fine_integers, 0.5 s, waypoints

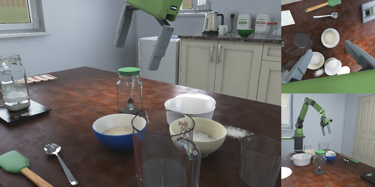R 459 134 263, 34 10 -94, 94 -8 33, 104. Camera 94 515 336, 65 -70 -30, -74 -68 -2
45928,13368,26326,21487,20089,4754,10400

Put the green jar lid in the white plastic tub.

56174,2524,24118,11889,24797,2811,10400
